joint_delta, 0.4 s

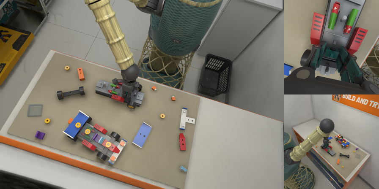R joints 145 26 21 129 -60 -39 -30, 564 -187 67, 0 0 -100, -100 3 0, 41. Torso joints 603. Base. Camera 1020 -96 1083, -42 -1 -91, -26 96 11

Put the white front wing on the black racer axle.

R509505502500508490493501 B500500500
